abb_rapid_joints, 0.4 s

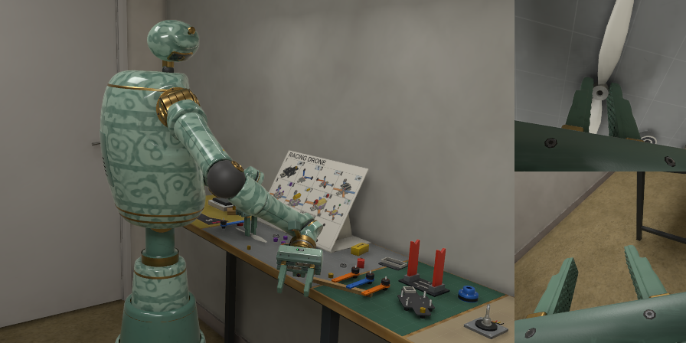R joints 23 64 -55 86 83 -145 20, 251 -621 966, -44 -79 -43, -87 48 1, 52. L joints 20 19 -47 97 65 -118 17, 351 121 864, 0 0 -100, 94 35 0, 17. Torso joints 473. Base. Camera -174 -1728 1483, 28 94 -20, 96 -28 3
T_ROB_R: MoveAbsJ [23.4,64.1,-55.1,85.6,82.6,-145.1,19.7], vmax, fine, tool0;
T_ROB_R: g_MoveTo 52.4;
T_ROB_L: MoveAbsJ [19.5,18.7,-46.7,97.2,64.7,-117.5,16.7], vmax, fine, tool0;
T_ROB_L: g_MoveTo 17.0;
Set_torso [473.5];
Set_base [0.0,0.0,0.0];

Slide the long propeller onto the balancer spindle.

T_ROB_L: MoveAbsJ [19.9,18.9,-46.3,99.3,67.0,-120.8,18.6], vmax, fine, tool0;
T_ROB_L: g_MoveTo 13.1;
